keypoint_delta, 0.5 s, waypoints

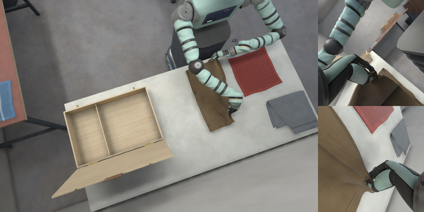R 470 1359 244, -38 85 -37, 90 42 5, 0, tips 14 35 103, 18 45 104, 7 49 105. L 381 1323 604, -41 91 -10, 88 42 21, 0, tips 11 -38 102, 18 -45 105, 1 -45 104. Base. Camera 2243, 1 98 20, 100 -1 0

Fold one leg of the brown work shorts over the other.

R510534510502497493502497493t504532479i497476486m497486493 L525552510501501500501501500t507469479i498524486m504513493 B500501500
